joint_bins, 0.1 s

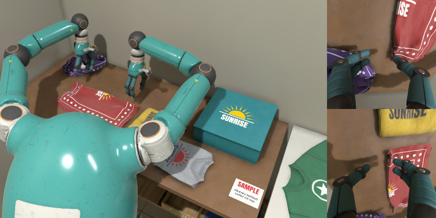R joints 122 55 -67 98 107 -99 -84, 489 -80 77, -12 4 -99, -91 40 13, 51, tips 0 -35 145, 12 33 147, -12 33 147. L joints 124 57 -74 70 -79 105 -151, 602 200 77, -13 4 -99, -96 23 13, 51, tips 0 34 145, 12 -34 146, -12 -34 146. Torso joints 307. Base. Camera -488 -357 897, 73 12 -68, 16 -99 0

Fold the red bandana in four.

130 127 128 133 128 129 144 93 128 128 128 128 128 128 128 128 128 128 129 128 132 129 127 140 93 128 128 128 128 128 128 128 129 128 128 128 128 128
